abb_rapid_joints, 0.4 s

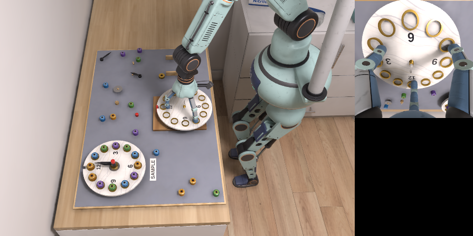R joints -25 31 114 -5 30 -30, 404 192 69, 1 0 -100, 51 86 0, 130, tips 0 -72 149, 71 44 146, -54 33 149. Torso joints 309. Base. Camera 469 1031 1126, -3 -59 -81, -100 4 0
MoveAbsJ [-24.9,30.8,114.2,-5.1,29.8,-30.5], vmax, fine, tool0;
g_MoveTo 129.5;
Set_thumb [0.0,-71.7,148.8];
Set_index [70.7,44.0,145.9];
Set_middle [-54.3,32.6,148.6];
Set_torso [309.0];
Set_base [0.0,0.0,0.0];

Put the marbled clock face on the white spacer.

MoveAbsJ [-24.6,30.6,114.9,-4.4,28.9,-31.4], vmax, fine, tool0;
g_MoveTo 141.3;
Set_thumb [0.0,-80.8,145.5];
Set_index [64.4,37.3,146.4];
Set_middle [-68.4,38.8,145.4];
Set_base [0.0,-0.1,0.0];
